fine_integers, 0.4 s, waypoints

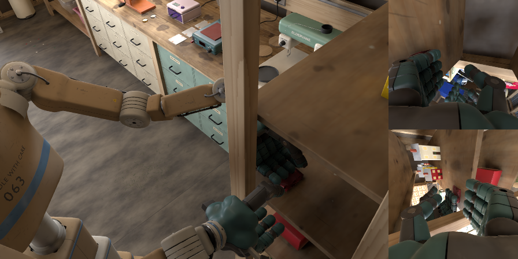R 772 -52 1311, 64 64 -43, -31 -30 -90, 57, tips 0 -43 181, 43 40 183, 14 40 183, -14 40 183, -43 40 183. L 834 85 1299, 63 -64 -44, 31 -31 90, 57, tips 0 43 181, 43 -40 183, 14 -40 183, -14 -40 183, -43 -40 183. Camera 722 -489 2055, -15 67 -73, 99 11 -11
77172,-5202,131139,-18930,7844,-4911,5747,0,-4313,18092,4273,4013,18346,1424,4014,18345,-1424,4013,18346,-4273,4013,18345,83442,8477,129950,19073,7829,4857,5671,0,4273,18056,4273,-3979,18330,1424,-3979,18330,-1424,-3979,18330,-4273,-3979,18330

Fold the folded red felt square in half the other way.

77201,-5307,131135,-18929,7833,-4907,5774,0,-4331,18082,4273,3923,18332,1424,4117,18331,-1424,3923,18332,-4273,3965,18332,84593,7089,127804,18888,7819,4974,5724,0,4328,18077,4273,-3994,18323,1424,-3994,18323,-1424,-3994,18323,-4273,-3994,18323
